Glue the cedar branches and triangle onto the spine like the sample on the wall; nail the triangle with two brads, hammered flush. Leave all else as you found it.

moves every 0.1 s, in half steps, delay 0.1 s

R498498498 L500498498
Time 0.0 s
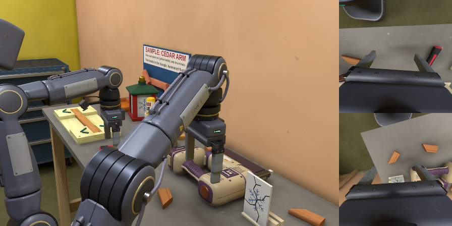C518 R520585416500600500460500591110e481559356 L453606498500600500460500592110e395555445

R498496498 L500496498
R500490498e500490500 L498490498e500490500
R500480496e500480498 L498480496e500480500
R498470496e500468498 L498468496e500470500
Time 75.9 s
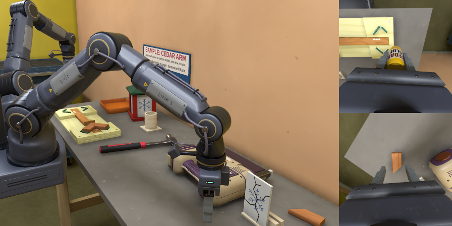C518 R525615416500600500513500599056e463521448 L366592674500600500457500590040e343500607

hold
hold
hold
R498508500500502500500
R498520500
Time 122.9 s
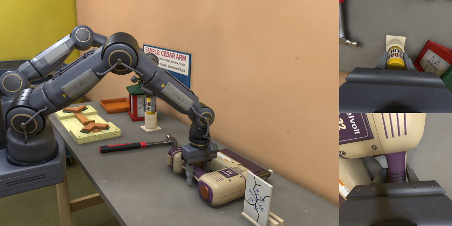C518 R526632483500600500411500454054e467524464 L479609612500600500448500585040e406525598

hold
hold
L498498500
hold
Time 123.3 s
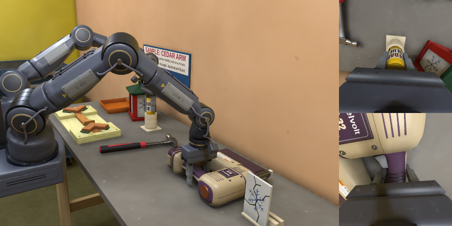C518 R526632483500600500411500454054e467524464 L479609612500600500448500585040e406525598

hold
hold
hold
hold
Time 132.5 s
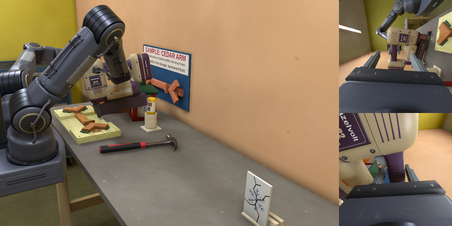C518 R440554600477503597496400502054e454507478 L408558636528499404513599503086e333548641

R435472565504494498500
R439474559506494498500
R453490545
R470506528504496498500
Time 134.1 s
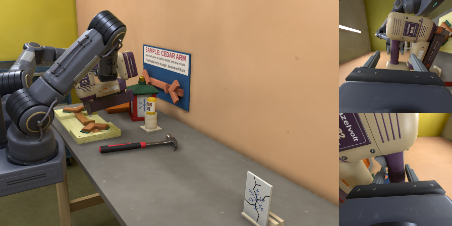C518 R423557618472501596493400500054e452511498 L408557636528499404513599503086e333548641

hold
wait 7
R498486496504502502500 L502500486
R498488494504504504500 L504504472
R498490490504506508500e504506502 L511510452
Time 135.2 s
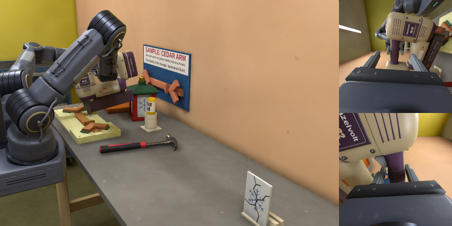C518 R423557618472501596493400499054e452511498 L408558635528499404513599503086e332548641

R500494488504506510500e504506502 L515514434
R502498488504508510500e502506506 L519516422
R500502490502506506500 L519514424
R498498492 L517510430
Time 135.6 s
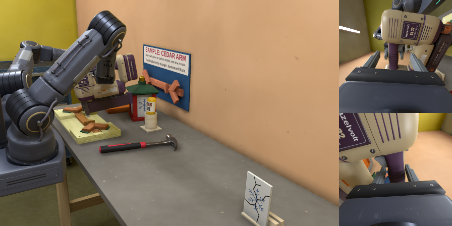C518 R424559616478499598498400499054e452511499 L412561624528499404513599503086e329546639

R498496494 L515504436
L513500444
R498488498504500502500 L513498448
L509498458
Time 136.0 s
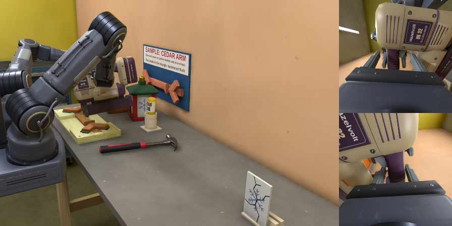C518 R424561616479499598499400499054e453512499 L415563611528499404513599503086e328543639

L507498466
L502498480
L500498490
hold
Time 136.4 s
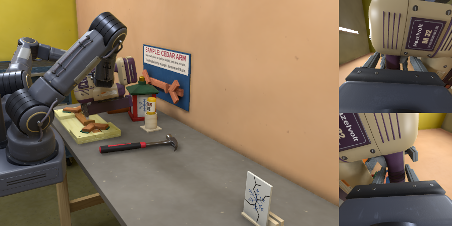C518 R424561616479499598499400499054e453512500 L417563605528499404513599503086e328542638

hold
R498490496 L500502496
R496496496 L500508496
R496504496 L498510496
R496504496504500498500 L496510496
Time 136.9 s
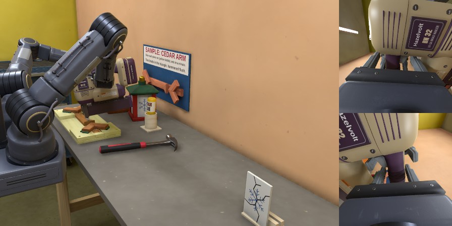C518 R423562616479499598499400499054e453512500 L417564605528499404513599503086e328542638

R496504496504500494500 L496508496
R494510496506500488500 L496506496
R492518496506500484500 L498502496
R492532494504500482500
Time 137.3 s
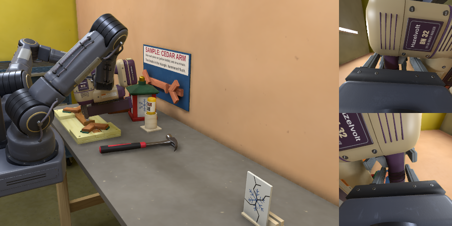C518 R423563616479497598496400496054e453513502 L417566604528499404513599503086e328543639

R490526492502500482500
R490522492500498486500
R488518492500498486500
hold
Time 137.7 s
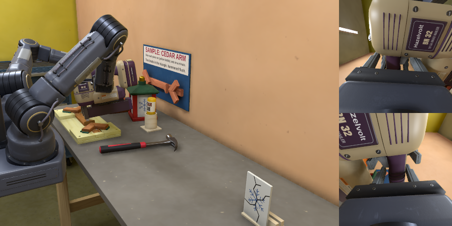C518 R423565616479496598491401494054e453514504 L417566604528499404513599503086e328544639

hold
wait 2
R492524492
R492526492
hold
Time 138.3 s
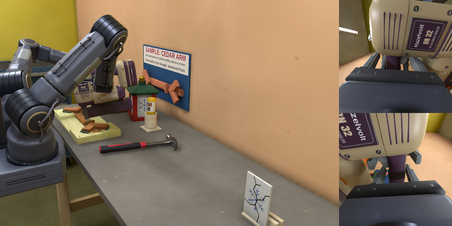C518 R423565616479495598491401493054e453514504 L417566604528499404513599503086e328544639

R490526492498498486500
R490526492
hold
L498498498502500498462
L500498500
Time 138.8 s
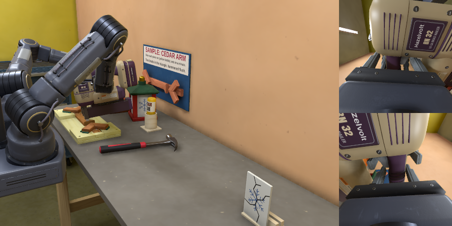C518 R423565616479495598491401493054e453514504 L417566604528499404513599503086e328544639

L500498502500500500500
R490528492
R490530492
hold
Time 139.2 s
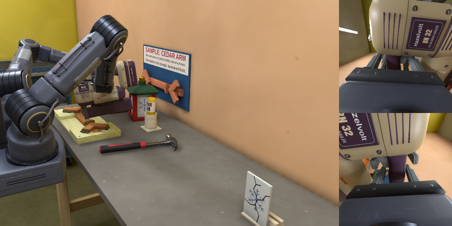C518 R423565616479495598491401493054e453514504 L417566605528500404513599503069e329544639

R490532492
hold
R490532492498498486500
hold
L498496498500500498504
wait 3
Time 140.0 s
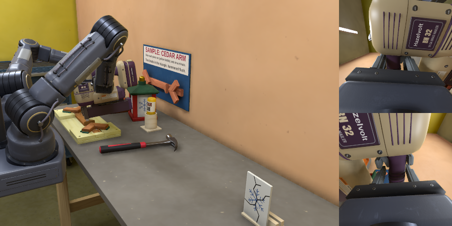C518 R423565616479495598490401493054e453514504 L417566605528500404513599503055e329544639

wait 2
L498494498500500500531
hold
R490532490 L498494496
hold
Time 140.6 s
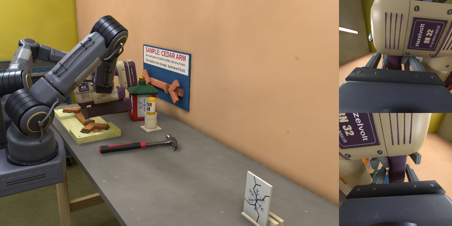C518 R423565616479495598490401492055e453515504 L417565605528500404513599503086e329543639

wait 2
R488528490496498488500
R490524490496498490500
R490516492496498494500 L498496498
R492506492494498498500 L498494498
R492494492494498502500 L500490496
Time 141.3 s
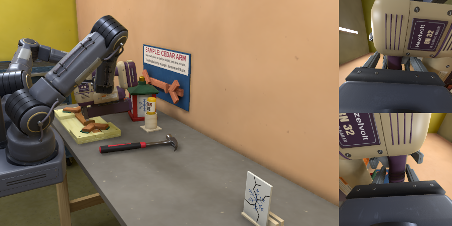C518 R423565616479495598490401493055e453514504 L417565605528500404513599503086e328543639

R492488492494498506500 L500488494
R492482492494498512500 L500488494
R496472494496498514500 L500488494
R502466498500500512500 L502490496
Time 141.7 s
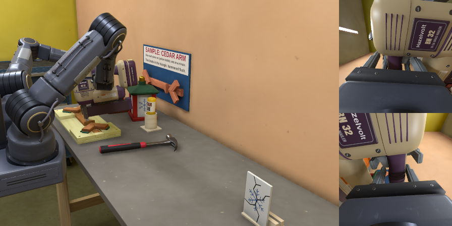C518 R423564616479499598494400498054e452512502 L417563605528499404513599503086e328542638

R510466502504502508500 L506494498
R510478502 L508498502
R508486502502500502500e514514498 L508498502
R508486502e514514498 L506498500
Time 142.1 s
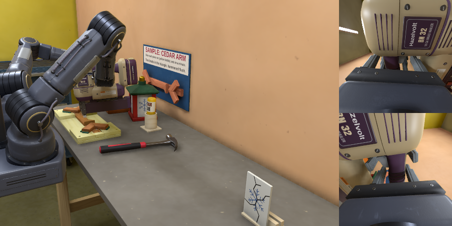C518 R424561616479499598499400499054e452511500 L419562605528500404513599503086e330542638

R508484500e506508502 L504498498
Re502504504 L502498498
R498486498504500504500
hold
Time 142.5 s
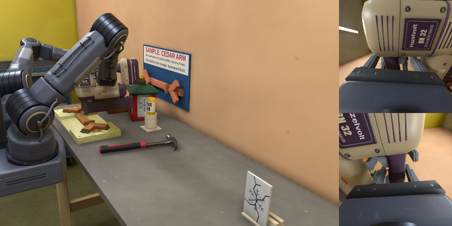C518 R426560617479499598499400499054e454513499 L420562606528500404513599503086e331542639

hold
hold
hold
R496488496504498498500 L498504496
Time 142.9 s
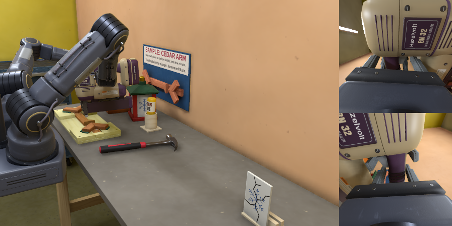C518 R426561618479499598500400499054e454513500 L420562606528500404513599503086e331542639

R494492496506498494500 L498510496
R494498496506498492500 L498514496
R494504496506498492500 L498514496
R492504494504498494500 L496510496e502518506
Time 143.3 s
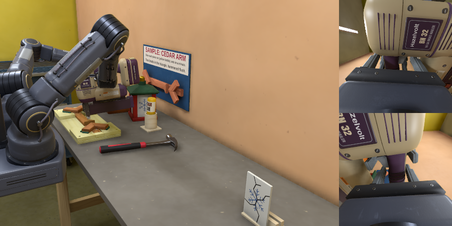C518 R426562617478498597494400497054e454514501 L420564606528499404513599503086e331543639

R494504494504500496500 L496506496e500514504
R494506496504500496500
R494514496504500494500 L498500496
R492520496504498492500
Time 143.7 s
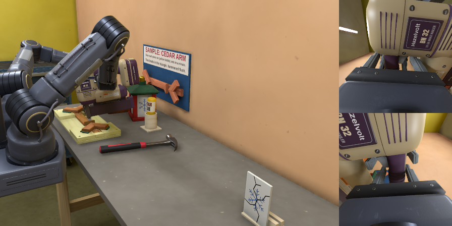C518 R425563617477497597493400495054e454515502 L419565606528500404513599503086e330545640

R490526494502498490500
R488526492502500488500
R488528492
hold
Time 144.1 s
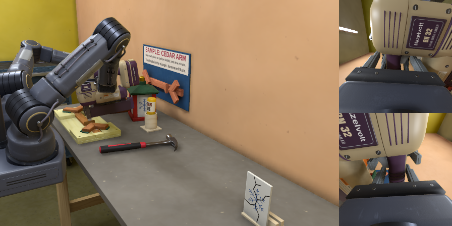C518 R425565617478495597492401493054e455516503 L420566606528500404513599503086e330545640

hold
hold
R490528492498498488500
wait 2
L498498498
